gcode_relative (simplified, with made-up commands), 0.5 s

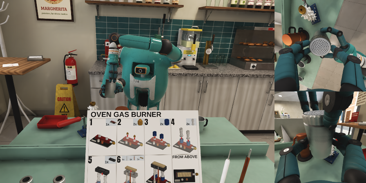R 491 -147 196, 99 -3 11, -3 -100 2, 52, tips 0 -34 145, 12 35 146, -12 35 146. L 471 -144 258, 27 -2 -96, -87 -42 -24, 52, tips 0 35 145, 12 -35 147, -12 -33 146. Base. Camera 1465 152 570, -93 -13 -35, -15 99 4

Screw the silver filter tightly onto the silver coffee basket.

T1 G91 G1 X0.0 Y0.0 Z0.0 A0.0 B0.0 C0.0 S37.5
T2 G91 G1 X-0.4 Y-0.3 Z-0.1 A13.8 B6.2 C-55.2 S37.5
T2 M100 (thumb) 0.0 4.0 1.1
T2 M100 (index) 0.0 -3.4 1.1
T2 M100 (middle) 0.0 -3.1 1.1
